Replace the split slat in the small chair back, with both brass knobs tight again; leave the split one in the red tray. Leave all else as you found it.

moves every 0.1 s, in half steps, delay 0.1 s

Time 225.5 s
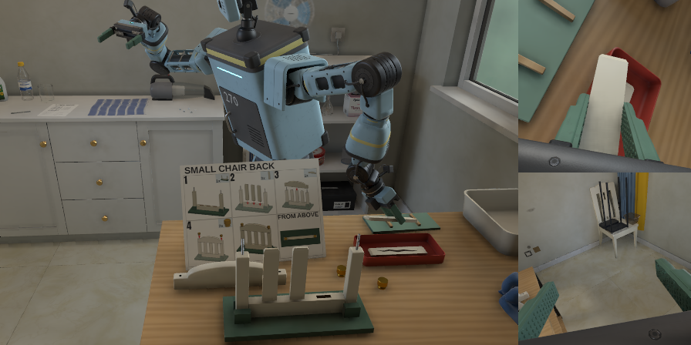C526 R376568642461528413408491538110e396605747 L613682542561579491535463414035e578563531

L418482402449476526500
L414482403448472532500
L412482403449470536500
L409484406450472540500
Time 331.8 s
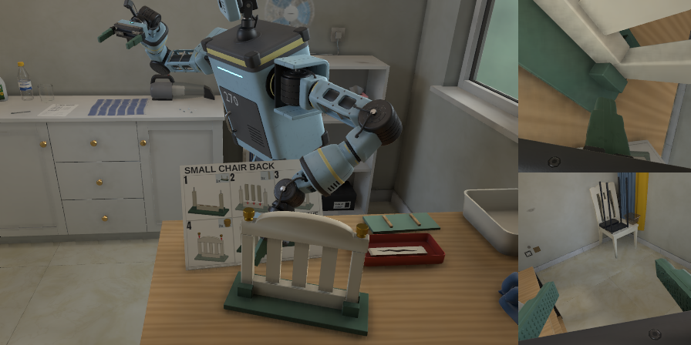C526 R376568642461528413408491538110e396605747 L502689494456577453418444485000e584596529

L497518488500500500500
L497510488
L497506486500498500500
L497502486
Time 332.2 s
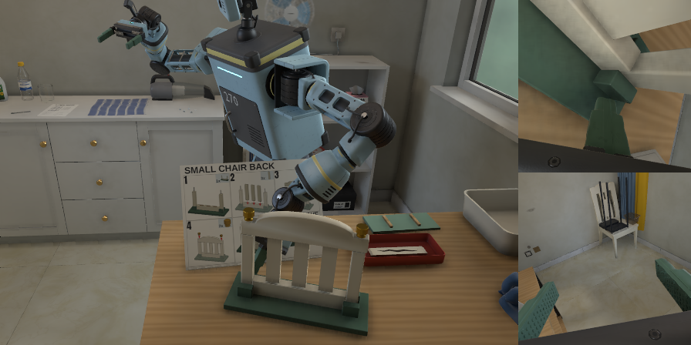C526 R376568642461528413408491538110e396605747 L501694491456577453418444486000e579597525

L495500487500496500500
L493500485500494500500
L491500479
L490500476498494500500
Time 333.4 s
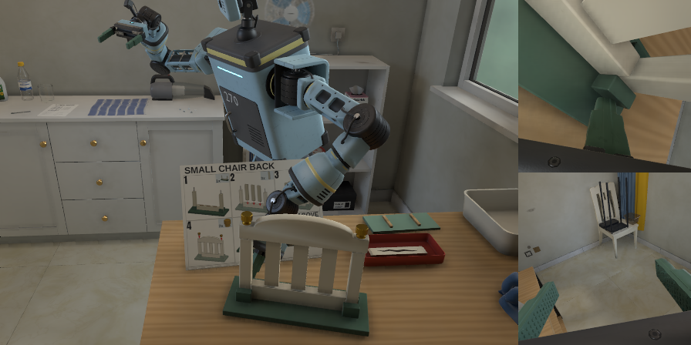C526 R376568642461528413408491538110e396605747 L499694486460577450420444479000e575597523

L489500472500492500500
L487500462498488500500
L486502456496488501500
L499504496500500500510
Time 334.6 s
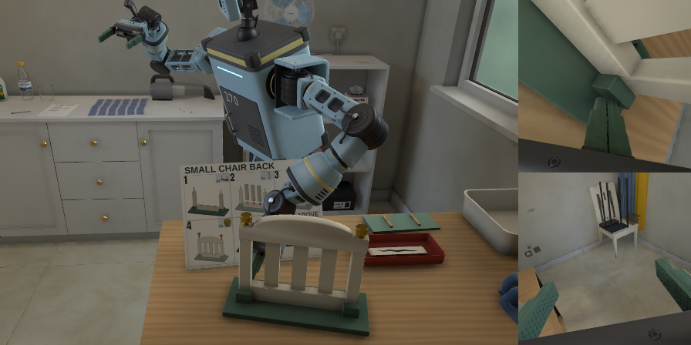C526 R376568643461528413408491538110e396605747 L499694485462577449421445474000e573597522

L492504473
L491504469498494498500
L490504467498494498500
L492504467498494500500
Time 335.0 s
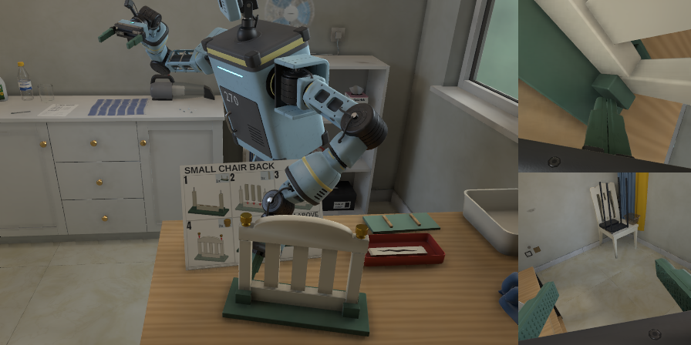C526 R376568643461528412408491538110e396605747 L498694484464578449421445472000e572597521

L493504479500494500500e491506498
L494502483498494500500e493508497
L495502479498494500500
L494502475498494500500
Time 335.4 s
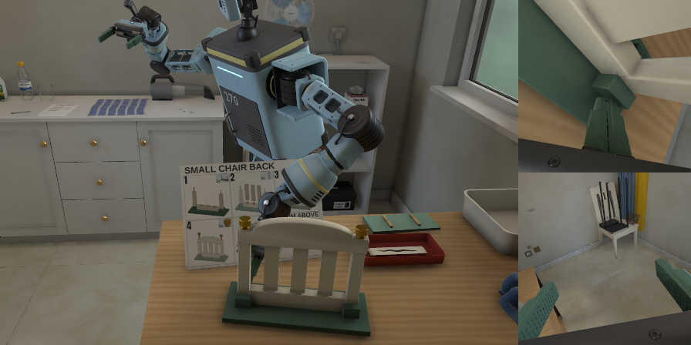C526 R376568643461528412408491538110e396605747 L497694480466578447422445469000e570598520

L493502469498494500500
L492504467498494500500
L492504467498494500500
L495504477498494500500
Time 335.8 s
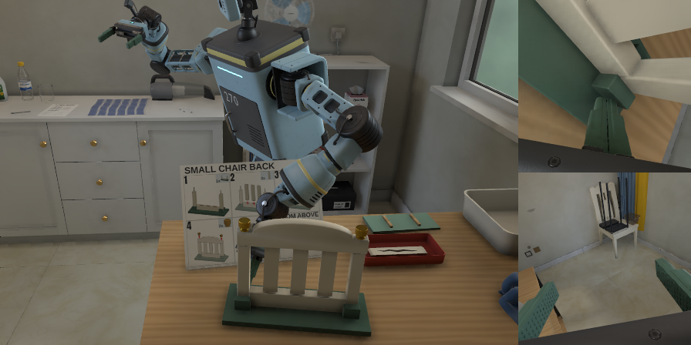C526 R376568643461528413408491538110e396605747 L497694478468578446424445466000e569598520

L496504482
L495504479500496498500
L494504475500494498500
L495504470498494500500
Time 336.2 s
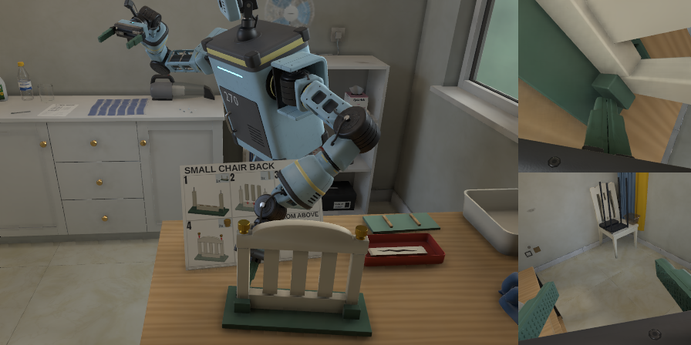C526 R376568643461528412408491538110e396605747 L496694476470578445425445463000e568598519

L494504466498494500500
L497504468498494498500
L496504466498494500500
L499504496500500500500
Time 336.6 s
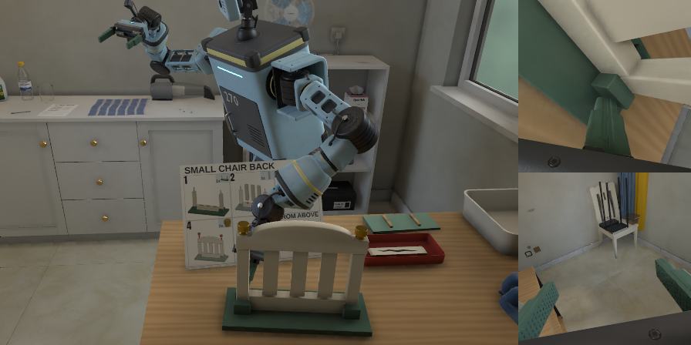C526 R376568643461528413408491538110e396605747 L496694475472578445426446461000e567599519

hold
hold
hold
hold
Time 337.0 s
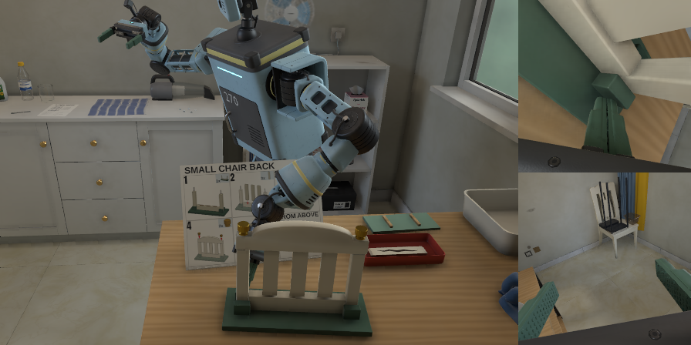C526 R376568642461528413408491538110e396605747 L496694475472578445426446461000e567599519

L499494515
L499484531
L500468535
L502456526500500500540
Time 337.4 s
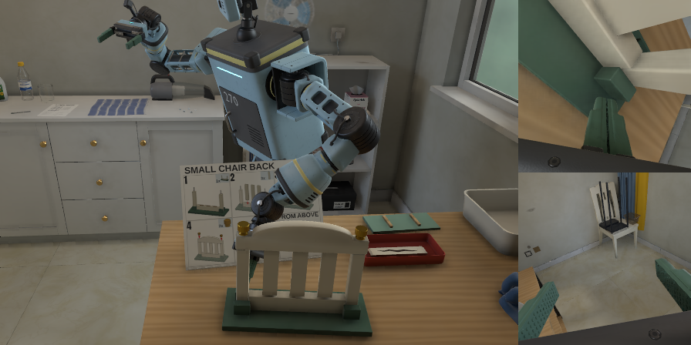C526 R376568642461528413408491538110e396605747 L496692478472578445426446461000e568598519

L503452522500500500540
L507452521502502500540
L528442522501508496540
L550432523500514492540
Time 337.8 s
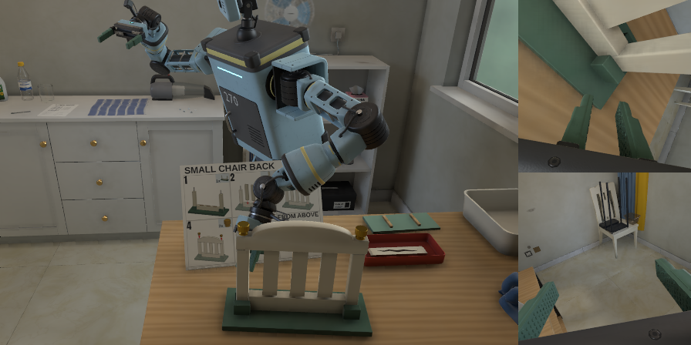C526 R376568642461528413408491538110e396605747 L496682483472579445426446461034e576596523

L569424525500518490531e595484575
L580422527501522487500e596482589
L584422526501524487500e585470593
L585424524501526487500e573462596
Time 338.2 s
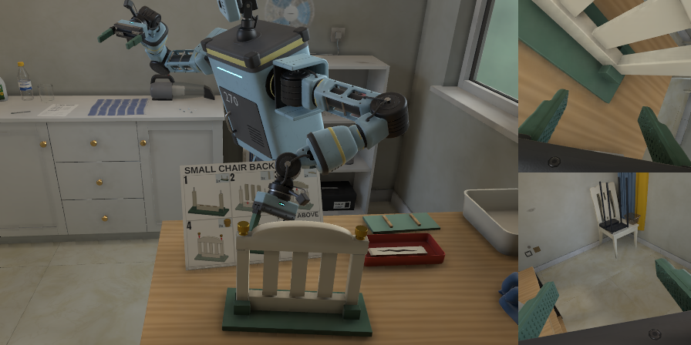C526 R376568642461528413408491538110e396605747 L511666489471581449417452471080e595592538

L585426522499524488500e559456595
L582430518500522490500e546452592
L569442515500516492500e532458577
L552456511501510494500e521470557
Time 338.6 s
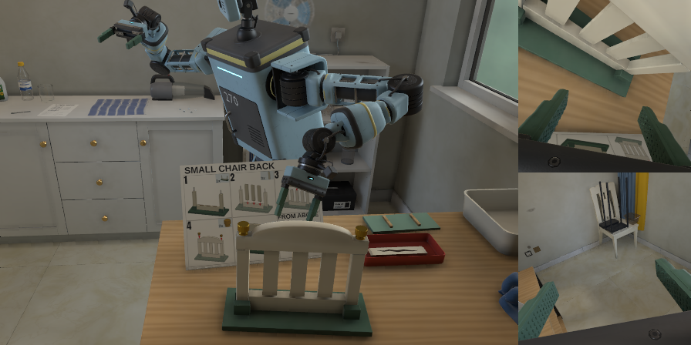C526 R376568642461528413408491538110e396605747 L529650494469583454410459486080e609583559

L526478506502506498500
L508494500
hold
hold
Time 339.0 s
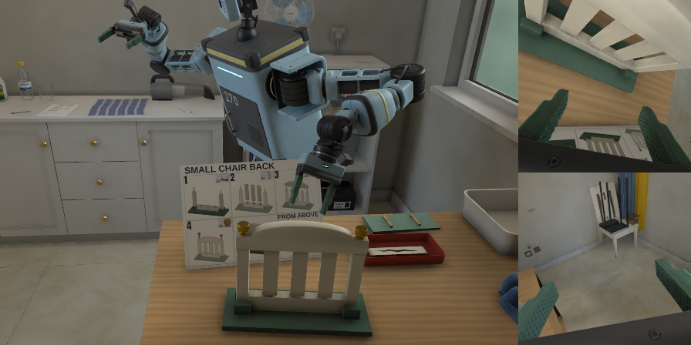C526 R376568642461528413408491538110e396605747 L536644495469584456408461491080e611579567

L500500500
hold
hold
hold
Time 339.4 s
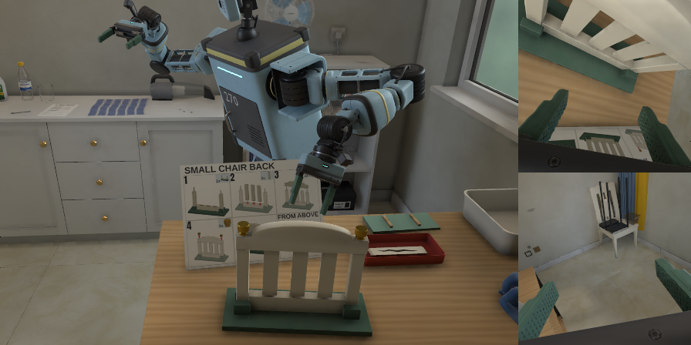C526 R376568642461528413408491538110e396605747 L536644495469584456408461491080e611579567

hold
hold
hold
hold
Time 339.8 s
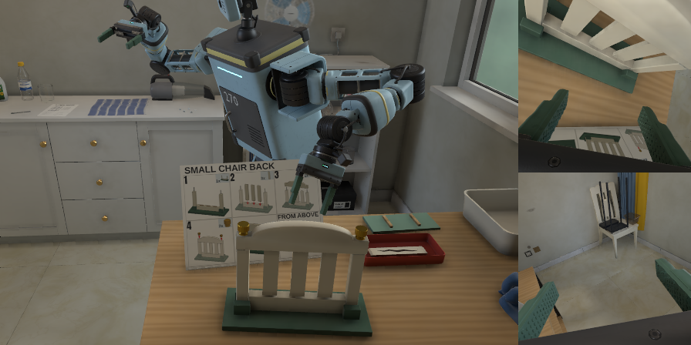C526 R376568642461528413408491538110e396605747 L536644495469584456408461491080e611579567

done
